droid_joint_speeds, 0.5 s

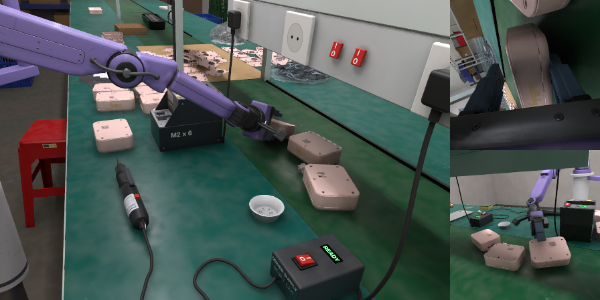R joints 9 -52 105 17 -87 -30 -20, 557 518 54, 21 87 -44, -10 -43 -90, 60. Camera 755 -351 441, -32 82 -47, 92 39 4

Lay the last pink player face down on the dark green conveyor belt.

[0.23, -0.22, -0.02, 0.13, 0.18, -0.02, -0.22, 0.37]
